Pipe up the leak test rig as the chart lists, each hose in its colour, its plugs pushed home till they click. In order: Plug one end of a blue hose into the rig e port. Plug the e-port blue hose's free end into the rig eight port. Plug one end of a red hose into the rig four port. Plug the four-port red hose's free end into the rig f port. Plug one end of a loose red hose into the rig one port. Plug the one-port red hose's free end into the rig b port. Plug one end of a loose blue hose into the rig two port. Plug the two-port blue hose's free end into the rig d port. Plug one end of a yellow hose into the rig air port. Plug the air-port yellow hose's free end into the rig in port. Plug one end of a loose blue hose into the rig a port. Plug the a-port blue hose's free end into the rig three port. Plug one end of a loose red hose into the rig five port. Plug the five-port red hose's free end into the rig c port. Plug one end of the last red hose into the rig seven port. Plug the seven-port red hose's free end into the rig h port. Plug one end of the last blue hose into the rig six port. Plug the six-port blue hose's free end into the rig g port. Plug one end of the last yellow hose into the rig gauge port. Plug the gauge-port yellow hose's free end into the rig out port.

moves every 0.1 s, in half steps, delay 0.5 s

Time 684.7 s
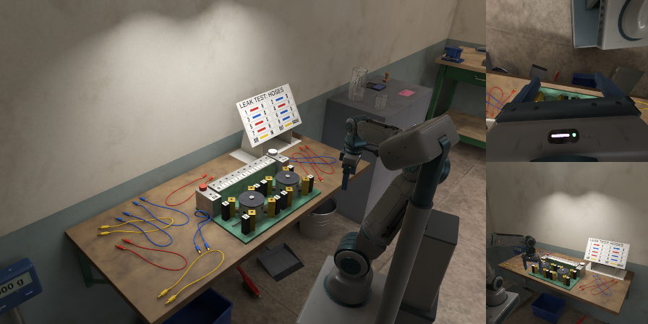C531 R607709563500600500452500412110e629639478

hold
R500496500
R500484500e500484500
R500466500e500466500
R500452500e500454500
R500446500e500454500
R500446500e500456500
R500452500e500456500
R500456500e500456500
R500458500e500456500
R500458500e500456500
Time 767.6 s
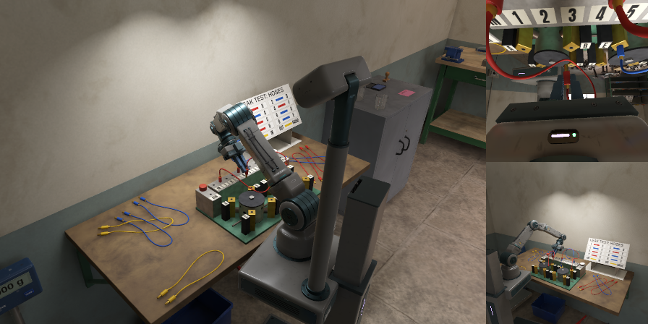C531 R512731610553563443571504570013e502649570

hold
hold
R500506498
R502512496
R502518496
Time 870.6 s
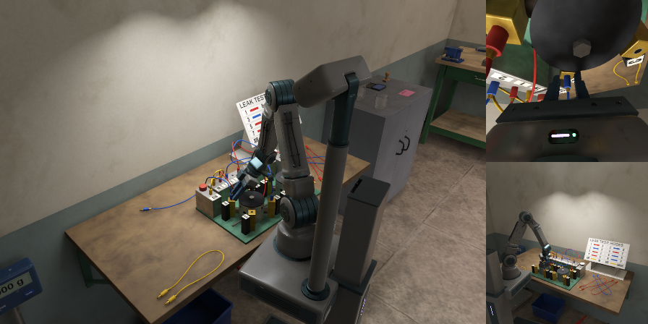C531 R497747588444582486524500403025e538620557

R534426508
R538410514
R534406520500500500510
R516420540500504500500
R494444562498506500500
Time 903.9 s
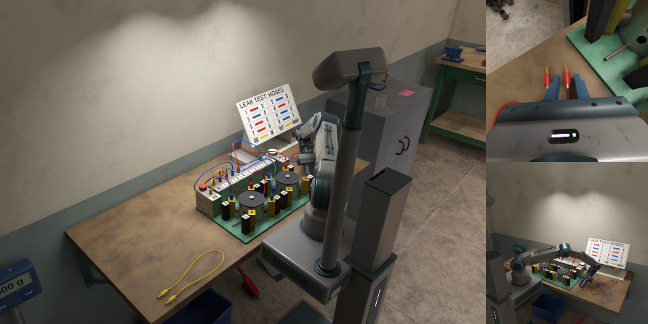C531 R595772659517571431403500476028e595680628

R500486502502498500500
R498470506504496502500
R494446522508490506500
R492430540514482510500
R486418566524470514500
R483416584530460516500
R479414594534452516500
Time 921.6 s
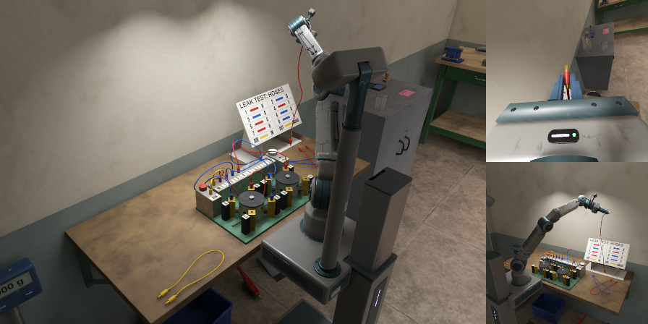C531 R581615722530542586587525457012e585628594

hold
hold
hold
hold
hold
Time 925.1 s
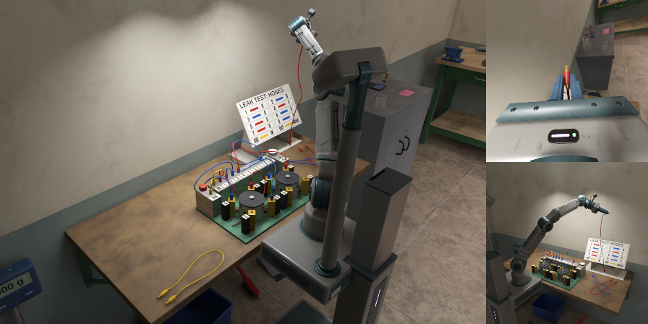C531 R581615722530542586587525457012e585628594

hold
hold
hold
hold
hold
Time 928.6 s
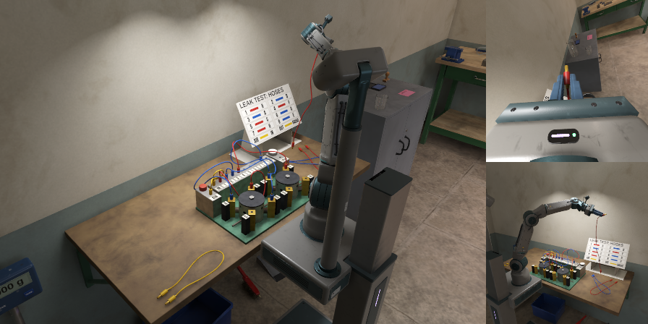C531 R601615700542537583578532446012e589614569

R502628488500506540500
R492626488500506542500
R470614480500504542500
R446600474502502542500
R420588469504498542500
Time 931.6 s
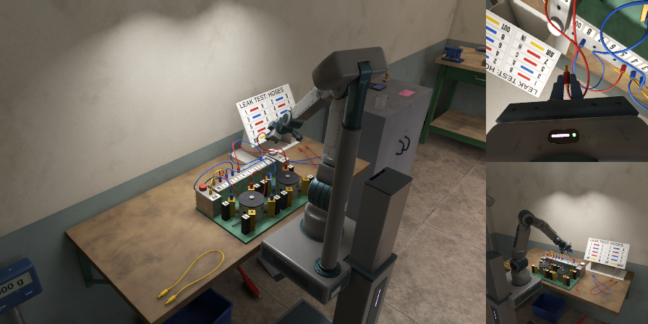C531 R533712654459568561457544421012e593612561

R478548490
R494532496
R500514498
hold
hold
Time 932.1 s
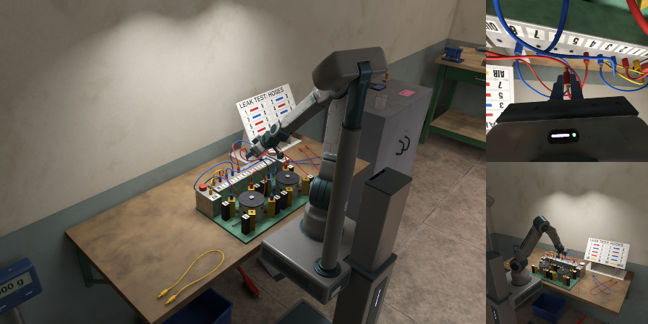C531 R511730643442573537449504414012e598624586

hold
hold
hold
R498506502500500502500
R496512502502502504500
R496516504
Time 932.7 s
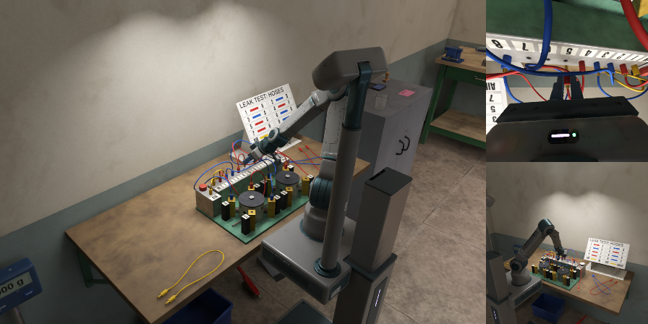C531 R510736643441573535450500414012e598629594

R498514502502500502500
R500514502
R502514500
R500516500
R500514500
R500510500
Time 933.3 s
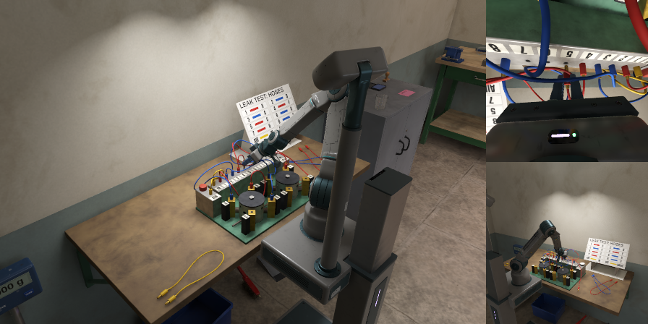C531 R509739643440571536449500414012e599632596

hold
hold
hold
R500512500
R500522500498500498500
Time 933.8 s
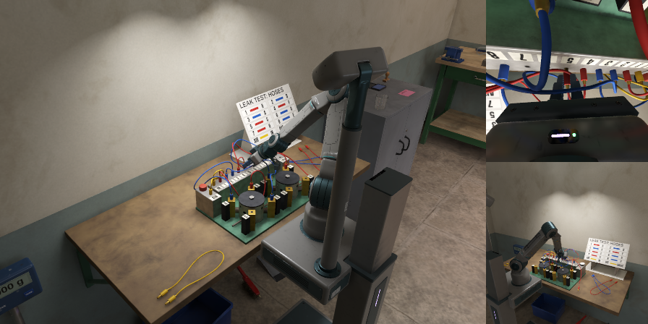C531 R509742643439571536449500414012e600635599

R498528500
R498528502
R498522500
hold
hold
R500516500
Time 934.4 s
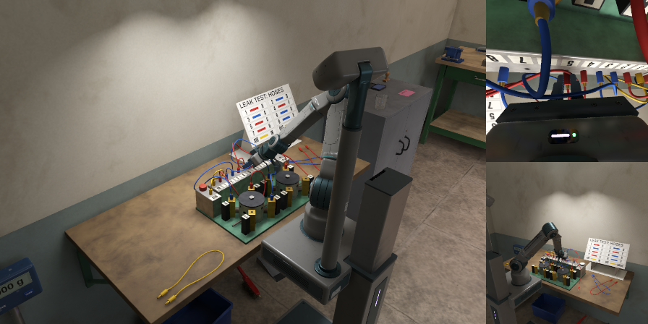C531 R509743643439570536449500414012e600636601

R500508500496500496500
R500502500
R502498500
hold
hold
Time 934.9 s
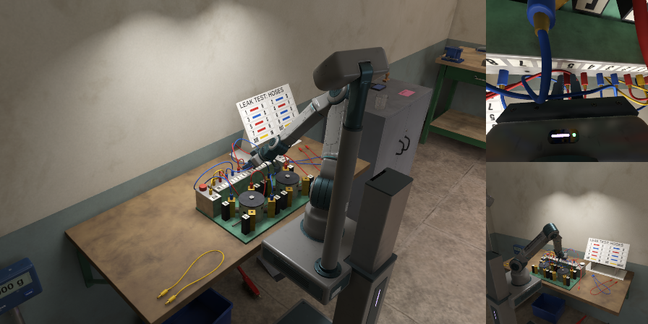C531 R509744643438570537449500414012e601637602

hold
hold
R500498498500500500515
R500498498500500500514
hold
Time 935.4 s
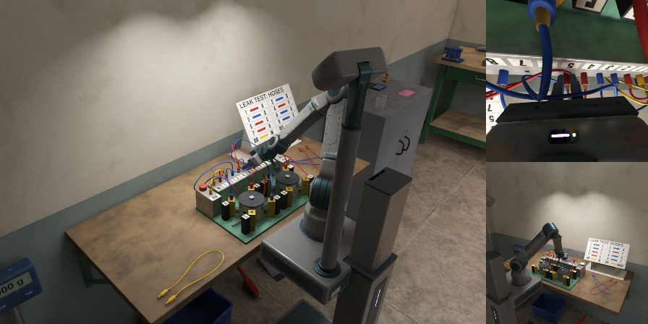C531 R509744643439571536449500414012e600636601

hold
R504494498
R510484494
R520464488
R530442482
R538422486500500498500
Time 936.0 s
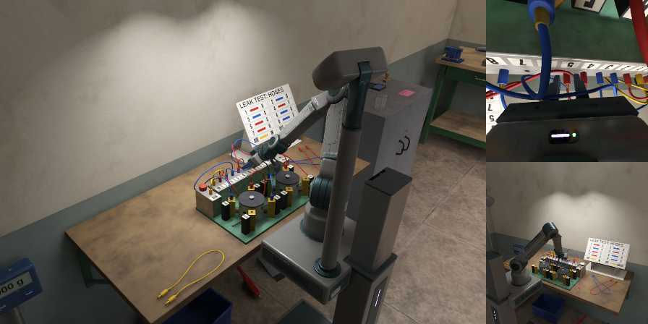C531 R509744643439571536449500414026e600636601

R538412500500500496500
R546426508500500490510
R566458508496500482500
R590496505492500472500
R606528511486502468500
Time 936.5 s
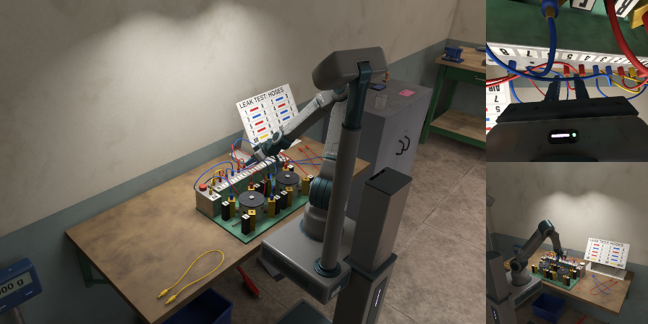C531 R514735640439571536449500414026e603631594

R616544519482502466500
R620548525480504466500
R624540529480504464500
R624530533480506462500
R626520537480506460500
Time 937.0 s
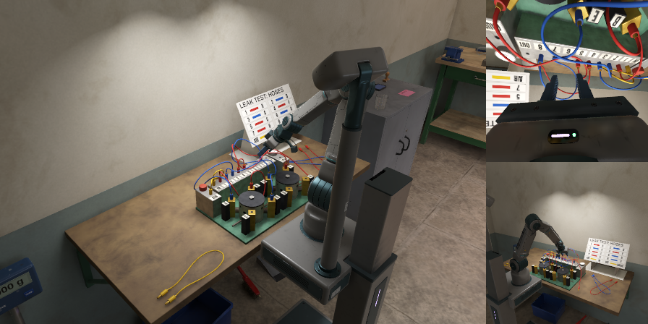C531 R530723641451580533449504414036e604618573

R626514537482506458500
R620520535480506458500
R608536529474504456500
R594562523468498454500
R578588515462494450500
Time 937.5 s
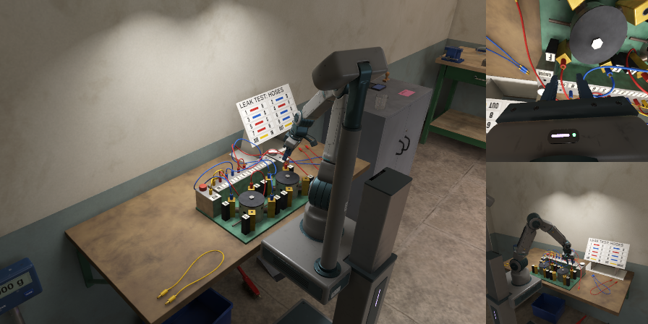C531 R560733648478596519448504415036e598618575

R560598510462492450500
R546594508468492454500
R530574506480492466500
R516550502490494480500
R504528500
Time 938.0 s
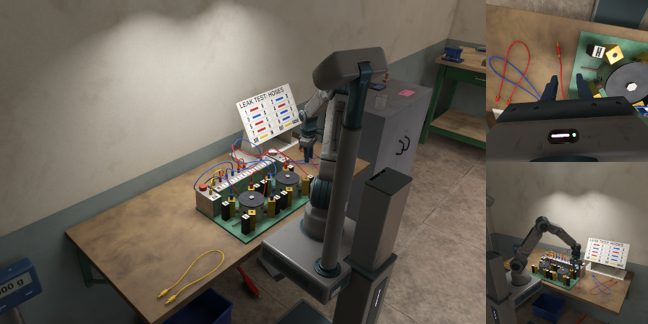C531 R588743655514599496449504414036e594625589

hold
R500506500500500500500
hold
hold
hold
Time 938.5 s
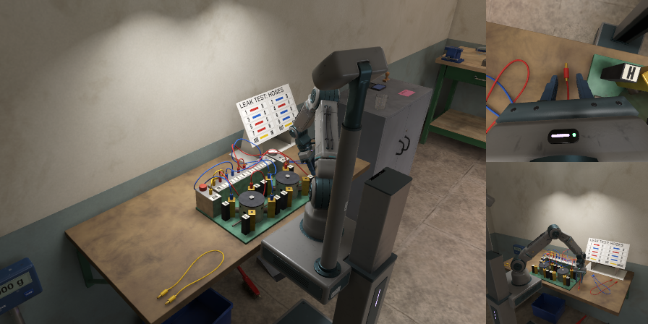C531 R597761656541588478454500411036e586643610

R504510498498502498492
R510522496498504496500
R514532496496504494500
R514534498498502494500
R508532498498502496500
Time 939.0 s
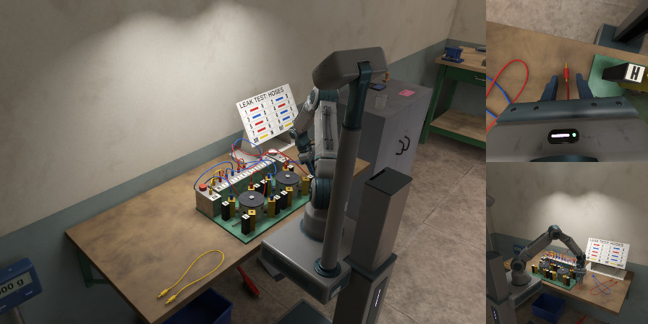C531 R597762656542588478454500411036e586644611

R504526498
R502516500
R502510500
hold
hold
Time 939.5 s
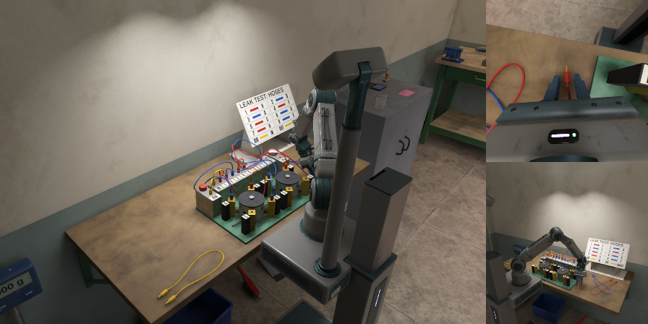C531 R599768655545586475452500412028e585648614

hold
R500500500500500500472
hold
hold
hold
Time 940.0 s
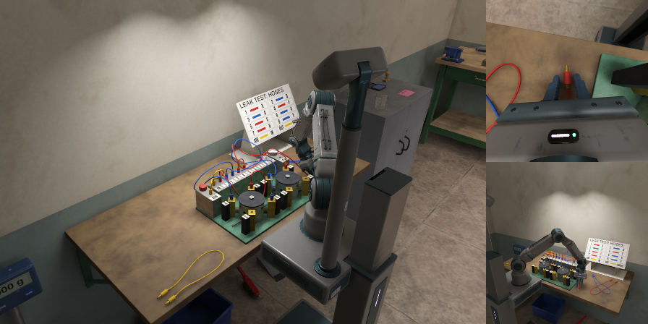C531 R600772655545586475451500413028e585651616

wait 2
R498486500
R496470498502502500500
R486444496508508496500
R472422492514514494500
R454404488524520492500
R442398482530526490500
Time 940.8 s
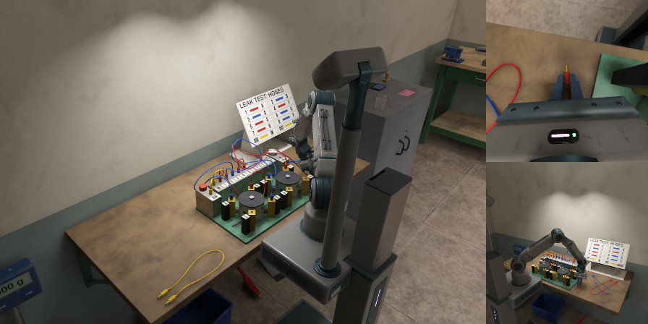C531 R600771655545586475451500413012e585651616

R434394480534530490500e463426422
R430394480536532492500
R430396480538532494500
R430400478538534494500
R424416471536534494500
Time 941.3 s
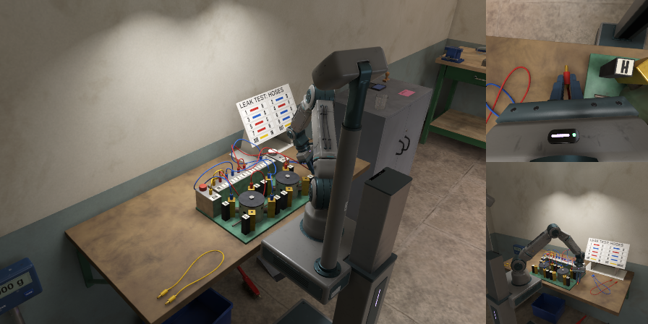C531 R594757654546586479444510418012e581640607

R418436465536532496500
R408462451538532498500
R400482441538532500500
R396496435538532502500
R398500433538530504500
